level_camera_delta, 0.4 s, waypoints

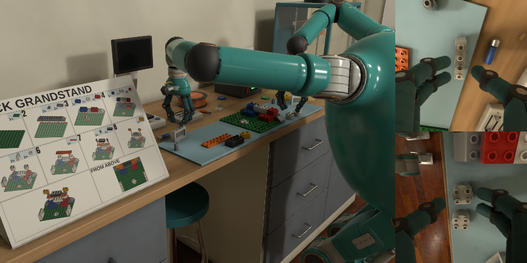R 359 438 1352, 0 100 0, -74 0 67, 39, tips 0 -28 145, 12 27 146, -12 27 147. L -65 415 1150, -1 100 1, -84 -1 55, 25, tips 0 22 146, 12 -21 147, -12 -21 147. Base. Camera 494, 0 37 93, 100 0 0

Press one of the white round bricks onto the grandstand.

R501524500500500500489t500505500i500494500m500493500 L500500500500500500501t500500500i500500500m500500500 B500500500
